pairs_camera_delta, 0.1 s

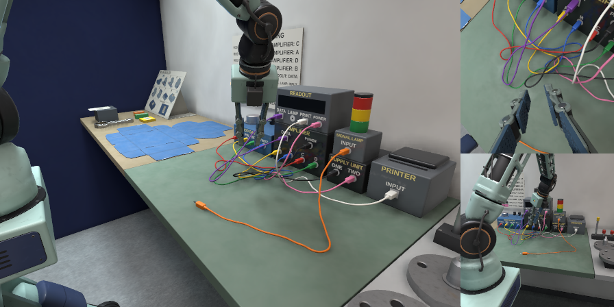R 48 -42 679, -1 71 71, 100 0 1, 28. Base. Camera 355, -3 -94 -35

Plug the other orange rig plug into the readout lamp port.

position x=-40 y=+29 z=-21 rotation rx=-0.1 ry=-16.8 rz=-6.6 | base forward=+0 left=+0 turn_left=+0.0
